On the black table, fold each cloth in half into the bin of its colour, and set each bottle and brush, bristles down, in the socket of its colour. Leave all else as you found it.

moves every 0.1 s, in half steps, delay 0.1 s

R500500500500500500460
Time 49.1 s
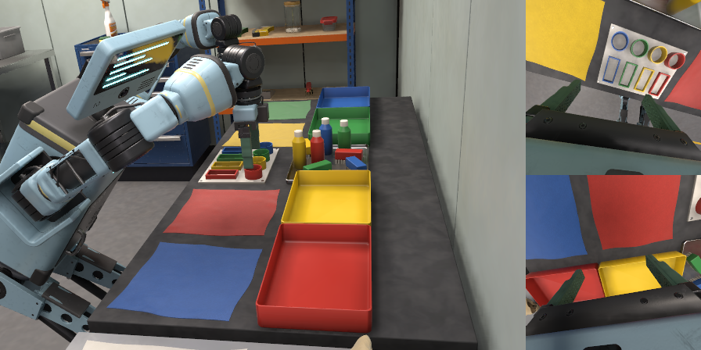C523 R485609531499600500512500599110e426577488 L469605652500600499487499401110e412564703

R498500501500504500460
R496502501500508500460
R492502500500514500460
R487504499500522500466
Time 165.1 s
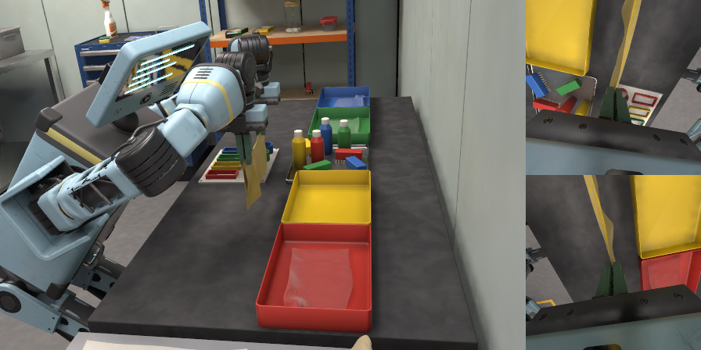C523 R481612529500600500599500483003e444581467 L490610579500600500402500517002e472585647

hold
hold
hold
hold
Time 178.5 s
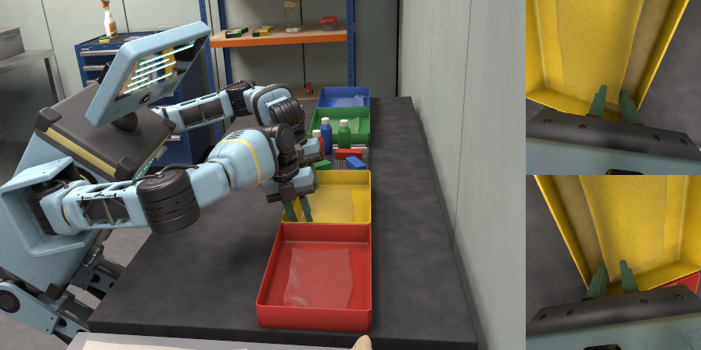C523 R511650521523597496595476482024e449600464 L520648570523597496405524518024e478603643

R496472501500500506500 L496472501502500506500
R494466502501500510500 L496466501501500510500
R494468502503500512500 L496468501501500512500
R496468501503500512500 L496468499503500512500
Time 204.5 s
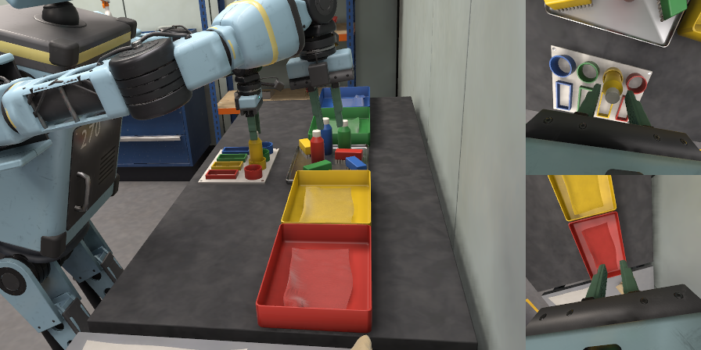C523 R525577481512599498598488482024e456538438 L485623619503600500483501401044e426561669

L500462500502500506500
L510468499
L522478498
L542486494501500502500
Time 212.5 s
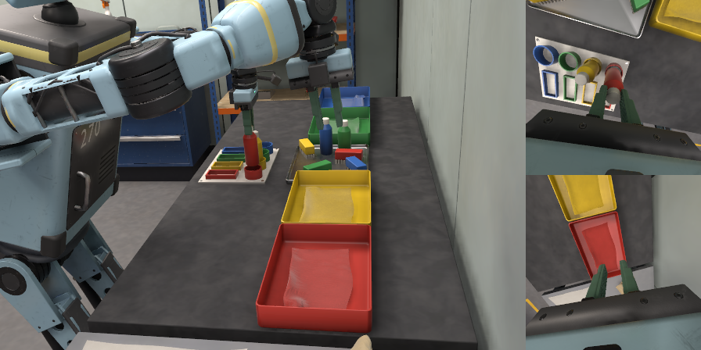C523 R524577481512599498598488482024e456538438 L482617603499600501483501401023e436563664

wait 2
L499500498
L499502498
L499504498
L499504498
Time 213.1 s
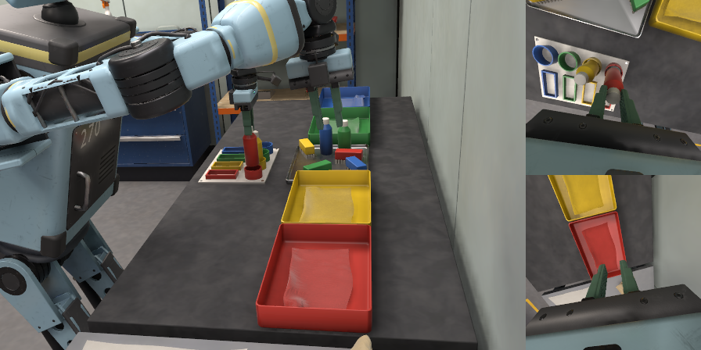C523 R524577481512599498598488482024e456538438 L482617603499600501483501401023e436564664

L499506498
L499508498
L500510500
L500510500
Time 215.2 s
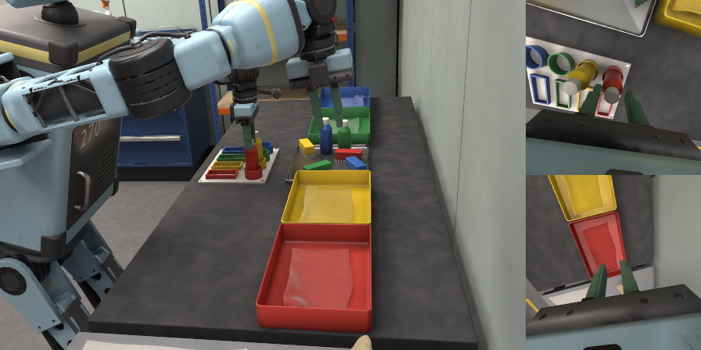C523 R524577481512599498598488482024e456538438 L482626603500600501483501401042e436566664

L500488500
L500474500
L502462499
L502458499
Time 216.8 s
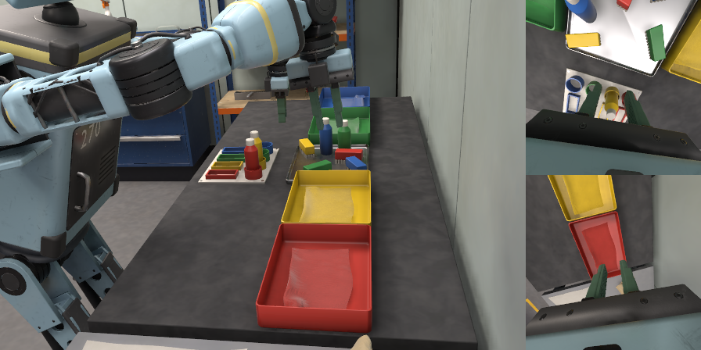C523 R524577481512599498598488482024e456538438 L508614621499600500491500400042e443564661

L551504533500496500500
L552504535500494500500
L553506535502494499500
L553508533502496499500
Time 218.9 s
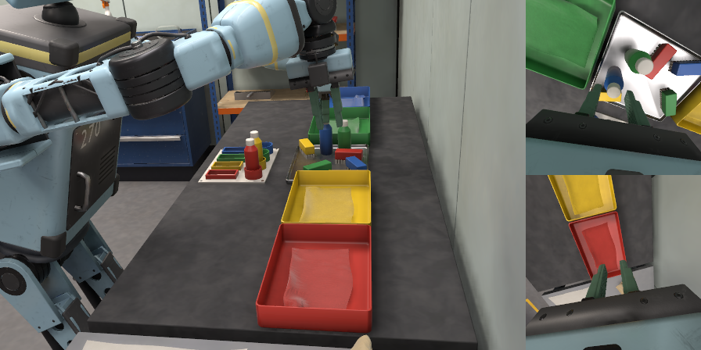C523 R524577481512599498598488482024e456539438 L540625641500600500501500400042e463569641

L504514499
L500506500
hold
hold
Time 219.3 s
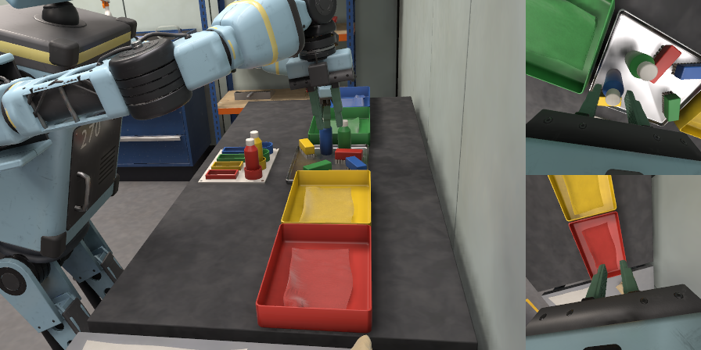C523 R524577481512599498598488482024e456538438 L540628641500600500501500400042e463570640

L500500500500500500495
hold
L500500500500500500495
L499498498500500500495
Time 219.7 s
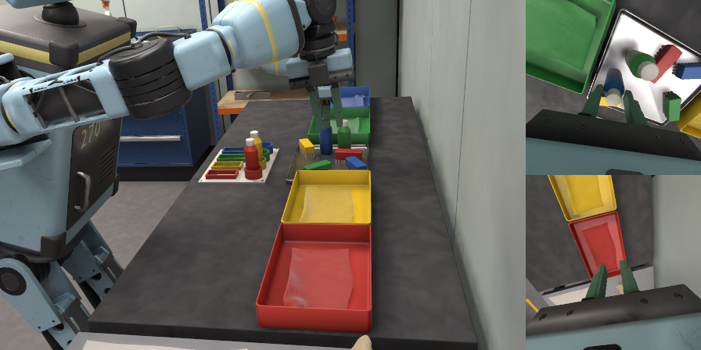C523 R524577481512599498598488482024e456538438 L540628641500600500501500400035e463570640

L500498500500500500495
L500500500500500500495
L500500500500500500495
L500502500500500500495
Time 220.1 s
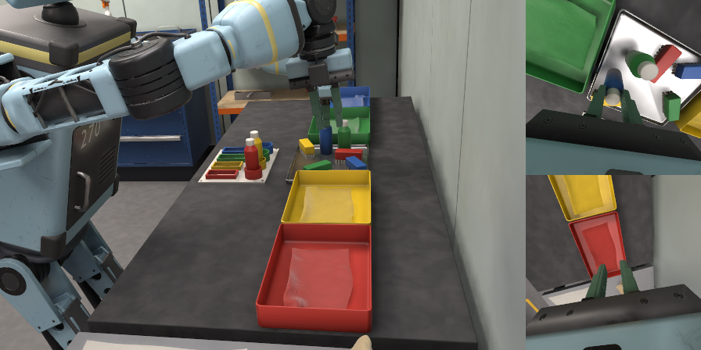C523 R524577481512599498598488482024e456538438 L540628641500600500501500400027e463569640

hold
L500502500500500500495
L500502500500500500504
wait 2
L501492502
L501480502
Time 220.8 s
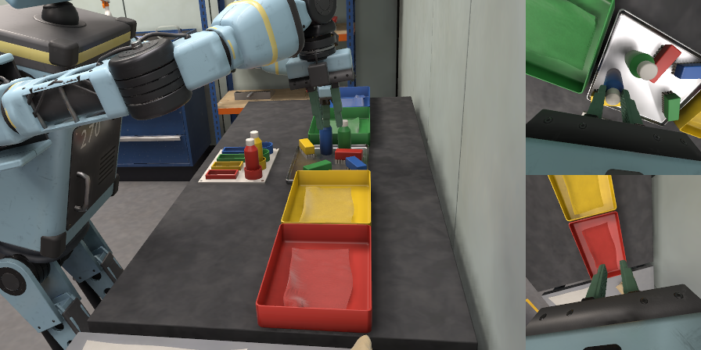C523 R524578481512599498598488482024e456539438 L540627641500600500501500400025e463569640

L500468500500500500504e499478504
L499458498500500500504
L498456501
L494466502500502500500
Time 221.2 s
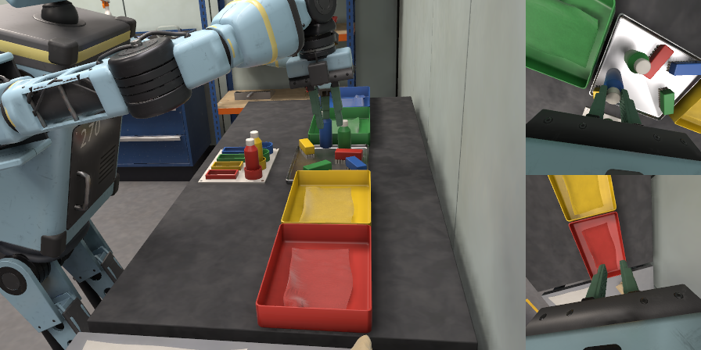C523 R524577481512599498598488482024e456538438 L540620641500600500501500400023e463566641

L486472502500508500500
L472478504500512500500
L458482508500512500500
L449486510500512500500
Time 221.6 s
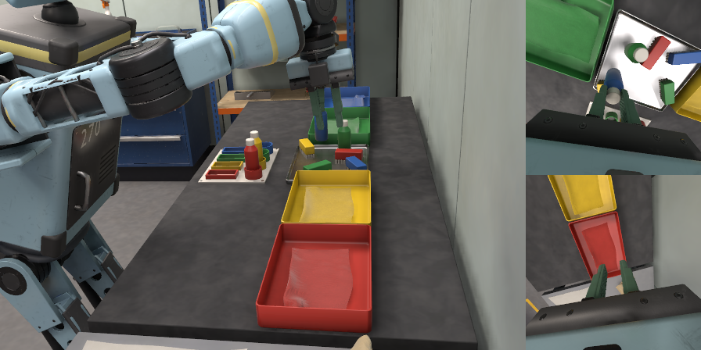C523 R525577481512599498598488482024e456538438 L535615642500600501494501400023e460564645

L443490510498512501500
L441492511498512501500
L443496510500510500500
L448498508501506502500
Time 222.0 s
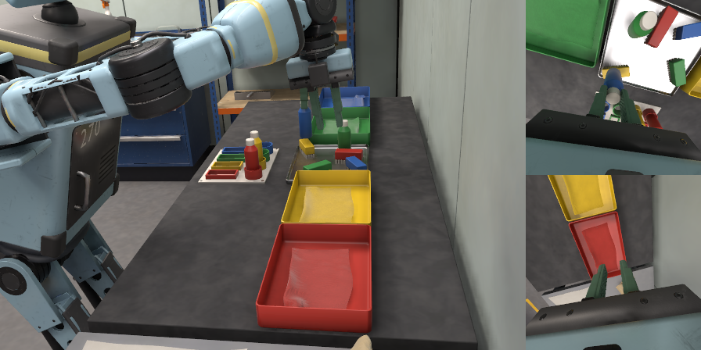C523 R524577481512599498598488482024e456538438 L521613644501600501485501401023e446563658

L450500508
L452500507
L452502507
L452502507
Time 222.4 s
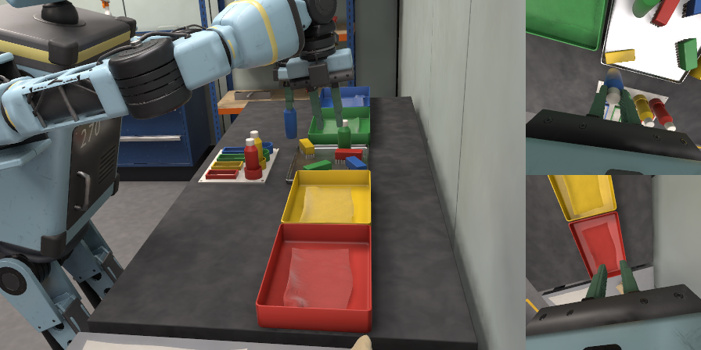C523 R524577481512599498598488482024e456538438 L510613646500600501484501401023e436562664

L451504510
L451506510
L452508507
L452508507500502500500
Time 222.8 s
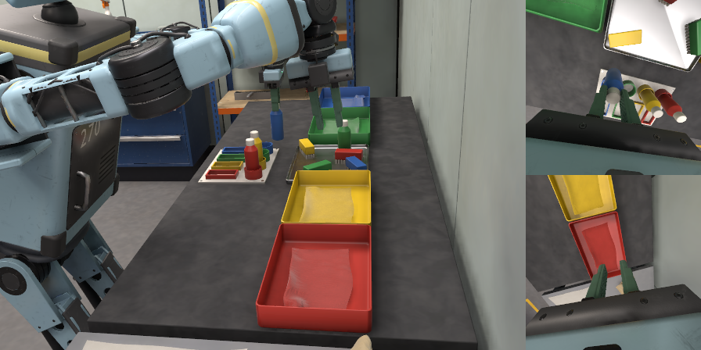C523 R524577481512599498598488482024e456538438 L501614648500600501484501401023e429560668

L456510506
L462510507
L472508504
L480506504
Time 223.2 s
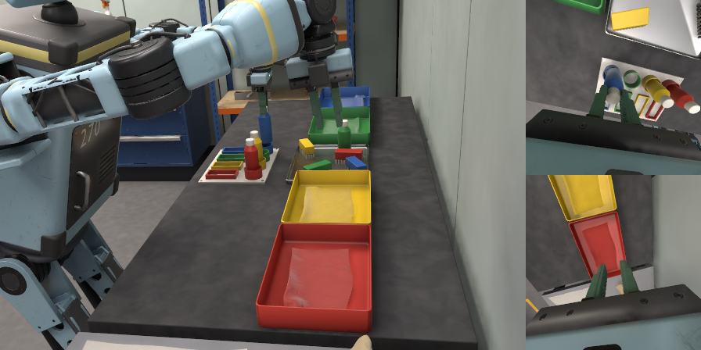C523 R524577481512599498598488482024e456538438 L492616649500600501483501401023e420557672

L490502501
hold
hold
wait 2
L501502504
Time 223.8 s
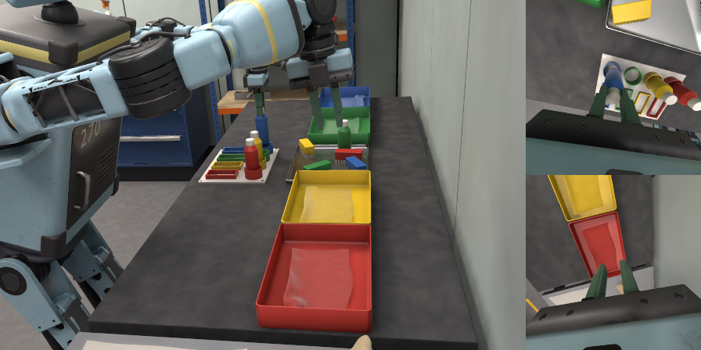C523 R524577481512599498598488482024e456538438 L490617649500600501483501401023e418556672

L502502506
L504504505
L504504505
L501506504
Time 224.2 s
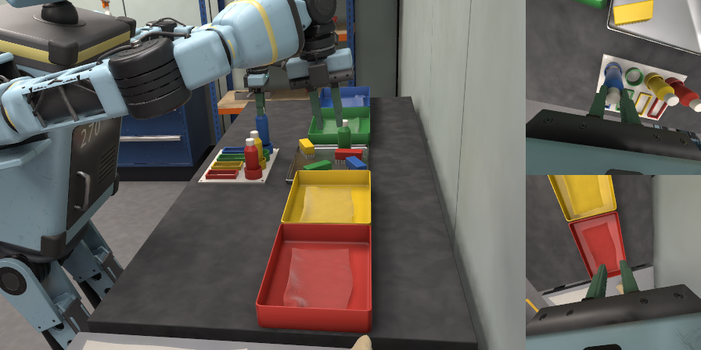C523 R524577481512599498598488482024e456538438 L491617650500600501483501401023e418556672

L500510500
L499512498
L500510500
L500504500
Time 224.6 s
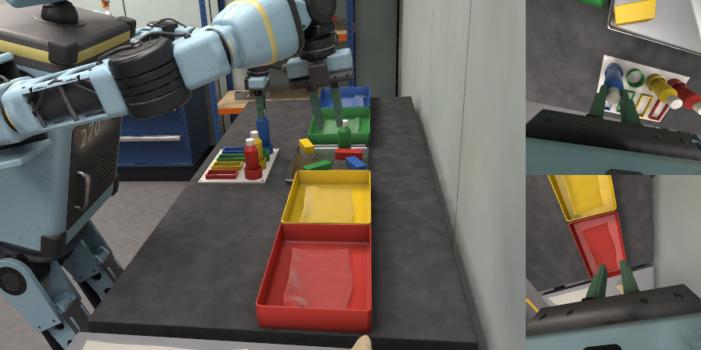C523 R524577481512599498598488482024e456538438 L491620650500600501483501401023e418556672

hold
hold
L500508500
L500516500
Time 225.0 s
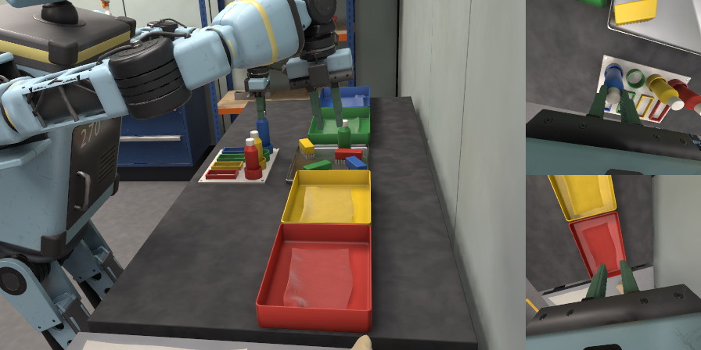C523 R524577481512599498598488482024e456538438 L491621650500600501483501401023e418556672

L500518500
L500518500
L500518500
L500518500
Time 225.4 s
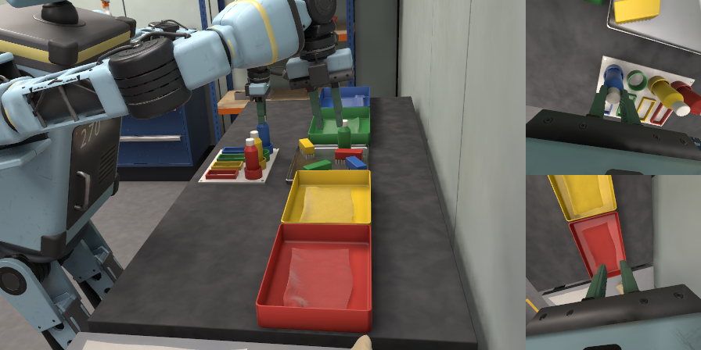C523 R524577481512599498598488482024e456538438 L491625650500600501483501401023e419557672

L500510500
L498504501
hold
hold
L498504501500500500519
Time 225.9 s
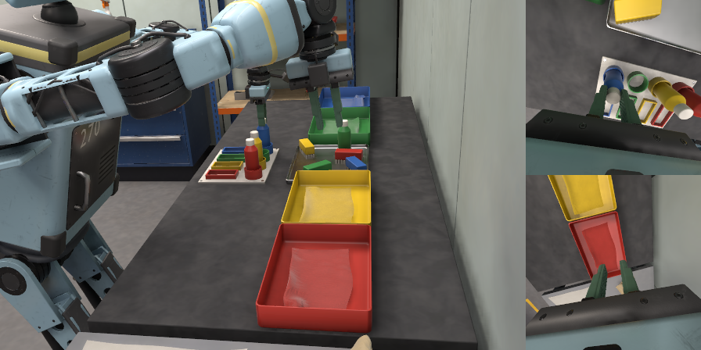C523 R524577480512599498598488482024e456538438 L491626650500600501483501401023e419557672

L498502501
hold
hold
hold
L500488500
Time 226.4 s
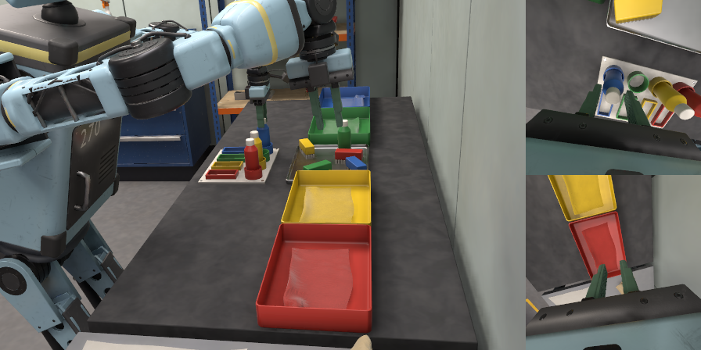C523 R524577481512599498598488482024e456538438 L491626650500600501483501401042e419557672

L502474499
L500462500
L502458499
L512466497499494498500
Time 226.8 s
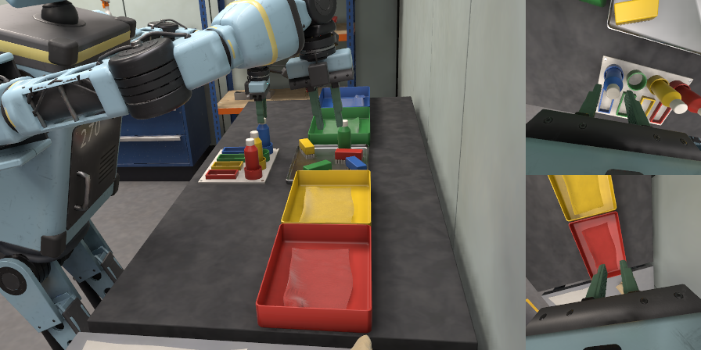C523 R524577481512599498598488482024e456538438 L491621650500600501483501401042e418556672

L523480493499490496500
L544488487500488492500
L562492483500486492500
L573496477500486492500e559516479
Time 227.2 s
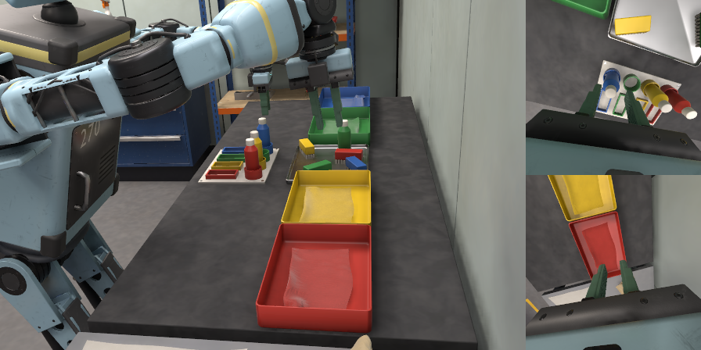C523 R524577481512599498598488482024e456538438 L496616649504600500489501401042e421557671

L578498476500488492500
L577496478500488492500
L569500480500488492500
L565502481500492492500
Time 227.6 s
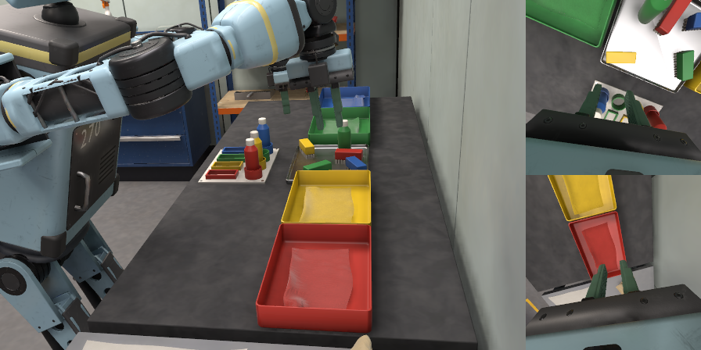C523 R524577481512599498598488482024e456538438 L512615644509600500499500400042e434561666

L564502482502494491500
L564502482501492489500
L563504480501492489500
L562506483502494491500
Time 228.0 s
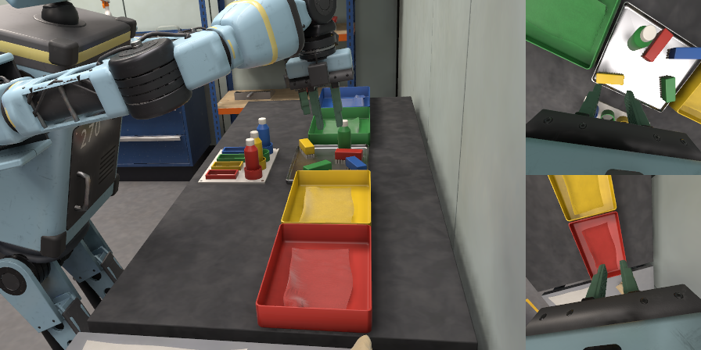C523 R524577481512599498598488482024e456538438 L527615640515599501506500400042e444564659

L562508483502494491500
L562510483502494491500
L561510481502494491500
L555508482502494491500e535500463
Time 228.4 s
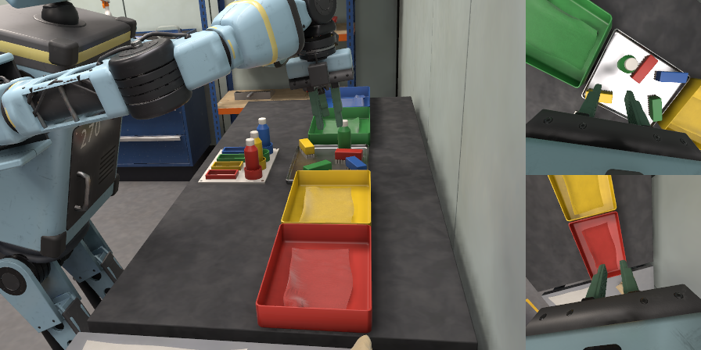C523 R524577481512599498598488482024e456538438 L542617636522598503511501401042e456567649

L548508486500494492500
L535508490500496494500
L523508493501498496500
L512502497
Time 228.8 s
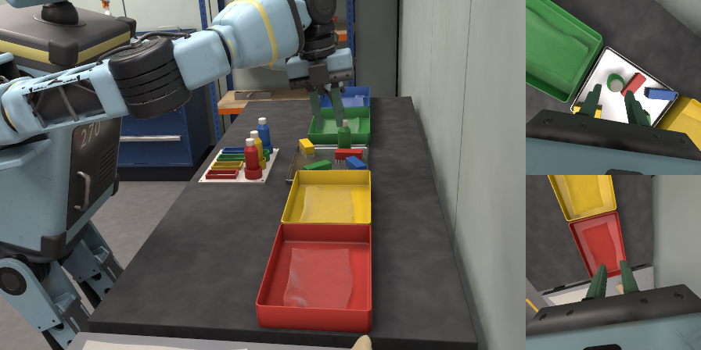C523 R524577481512599498598488482024e456538438 L552619633527596504515500401042e461568643

L504500499
hold
hold
hold
L504516499500498500500
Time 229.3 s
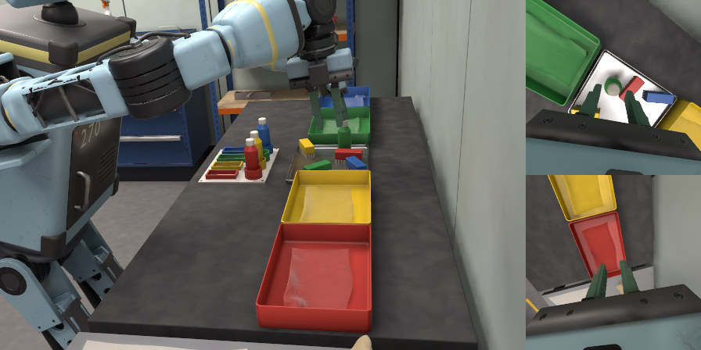C523 R524577481512599498598488482024e456538438 L553619632527596505515500401042e462568642

L506532500
L506538500
L506534500
L504520499
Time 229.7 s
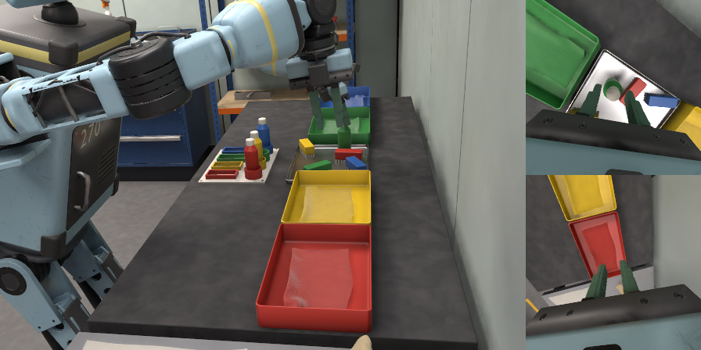C523 R524577481512599498598488482024e456538438 L554625633527596505516500401042e463570640

L502506499
hold
hold
L500502500500500500495
hold
